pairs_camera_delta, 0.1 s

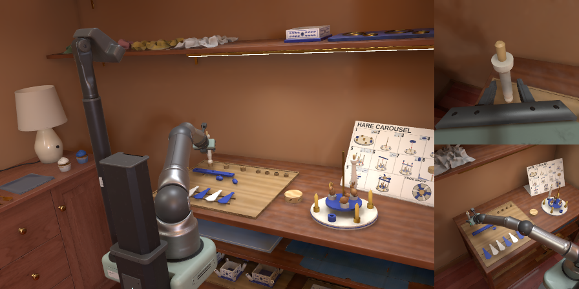R -44 26 2183, 22 27 94, 97 -3 -22, 44. Camera 1594, -10 -94 -32

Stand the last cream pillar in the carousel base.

position x=+0 y=+0 z=+0 rotation rx=+0.1 ry=-0.2 rz=-0.3 grip=-44
